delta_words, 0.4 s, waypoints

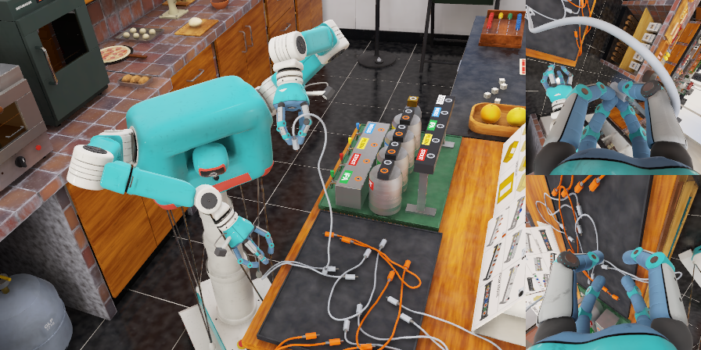R -110 985 978, 57 79 -23, -24 42 87, 36, tips 0 -25 123, 24 0 123, 0 24 123, -24 0 123. L -2 650 1001, -2 73 -68, 78 -41 -47, 5, tips 0 17 123, 6 0 117, 0 -2 117, -11 0 122. Base. Camera 1138, -7 59 80, 99 11 0

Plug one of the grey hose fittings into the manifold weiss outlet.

R left 7 up 6 near 7 tipnear 1 ccw 6 tipright 3 open 1t500499499i501500500m500501500r499500500 L up 32 away 1 ccw 1 tipleft 1 close 5t500464469i466500463m500531464r540500453 B500500500
